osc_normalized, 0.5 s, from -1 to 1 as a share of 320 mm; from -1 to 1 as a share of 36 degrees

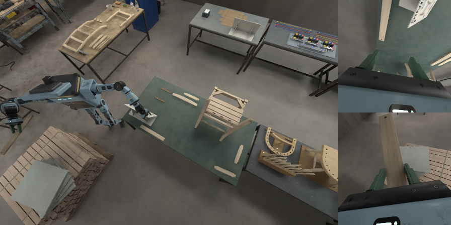R 439 -347 1311, 85 1 -53, 1 -100 -1, 51. L 267 817 946, 19 34 -92, -86 51 1, 82. Base. Camera 874 1090 2402, -41 -1 -91, 8 100 -5

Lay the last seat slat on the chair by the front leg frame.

[0.000, 0.000, 0.000, 0.000, 0.000, 0.000, 0.25, 0.000, 0.000, 0.000, 0.000, 0.000, 0.000, -0.49, 0.041, -0.035, -0.135]
